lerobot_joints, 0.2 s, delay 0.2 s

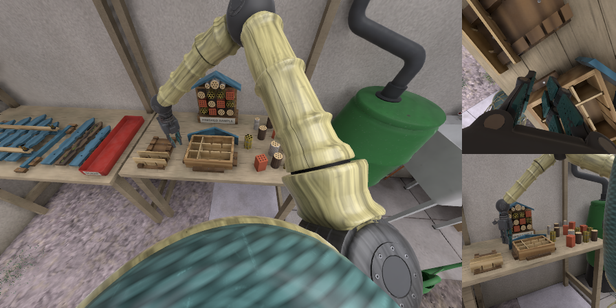R joints 120 10 35 90 -49 -48 38, 800 -26 132, 0 0 -100, 19 -98 0, 24. Torso joints 711. Head -26 49. Camera 120 -34 736, 58 -29 -76, -44 -90 0
{"j1.pos": 119.5, "j2.pos": 9.7, "j3.pos": 34.6, "j4.pos": 90.0, "j5.pos": -49.0, "j6.pos": -47.9, "j7.pos": 37.9, "grip.pos": 21, "t1.pos": 710.9, "pan.pos": -26.1, "tilt.pos": 49.5}

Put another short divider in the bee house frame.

{"j1.pos": 115.7, "j2.pos": 7.6, "j3.pos": 39.8, "j4.pos": 84.5, "j5.pos": -51.5, "j6.pos": -52.4, "j7.pos": 23.2, "grip.pos": 21, "t1.pos": 711.6, "pan.pos": -26.0, "tilt.pos": 49.5}
